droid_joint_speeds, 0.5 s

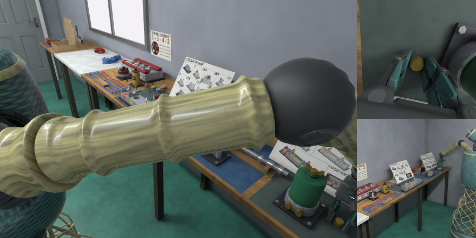R joints 121 44 10 68 -38 -54 -7, 812 -672 29, 1 0 -100, 6 100 0, 33. Torso joints 654. Base. Camera 111 -675 641, 57 65 -49, 76 -65 2

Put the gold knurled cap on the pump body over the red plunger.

[0.05, 0.01, 0.00, 0.01, -0.01, -0.03, -0.06, 1.00, 0.000, 0.000, 0.000, 0.000]
